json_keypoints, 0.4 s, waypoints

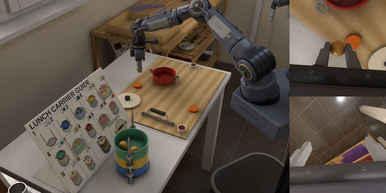R 403 -306 278, 0 0 -100, 0 100 0, 110. L 587 445 91, 1 0 -100, -93 38 -1, 29. Base. Camera -680 1099 918, 72 -39 -58, -48 -88 -1
{"right": {"points": [402.8, -306.2, 398.2, 402.5, -371.1, 278.2, 402.5, -241.1, 278.3]}, "left": {"points": [585.8, 445.0, 211.0, 563.6, 454.4, 90.9, 609.4, 435.8, 91.2]}, "base": [0.0, 0.0, 0.000]}

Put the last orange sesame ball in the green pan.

{"right": {"points": [403.0, -306.0, 398.4, 402.8, -370.9, 278.4, 402.8, -240.9, 278.4]}, "left": {"points": [466.6, 512.2, 291.9, 444.4, 514.9, 171.8, 489.8, 508.9, 172.1]}, "base": [0.0, -0.1, 0.000]}
